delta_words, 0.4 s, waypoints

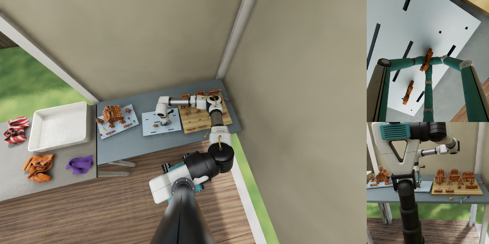R -152 1138 418, 1 100 2, 14 2 -99, 1, tips 0 -10 199, 5 4 198, -3 4 198. Base. Camera 1185, 0 93 36, 100 0 0

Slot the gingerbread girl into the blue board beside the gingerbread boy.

R right 0 tipaway 0 open 1t500499500i501501500m499501500 B500500500
